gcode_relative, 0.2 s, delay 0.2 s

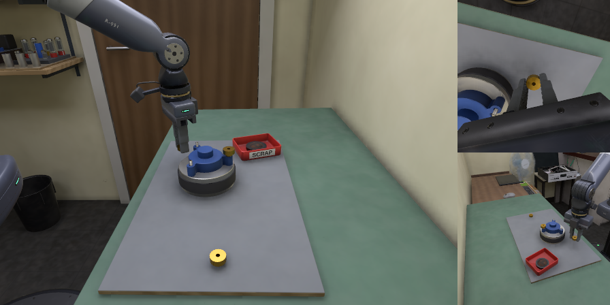R 569 37 56, 1 0 -100, -18 98 0, 24. Camera 496 -613 365, 25 85 -46, 95 -30 -3

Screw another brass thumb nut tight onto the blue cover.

G91 G1 X4.6 Y-12.2 Z16.1 A0.0 B-0.1 C23.0 S12.4
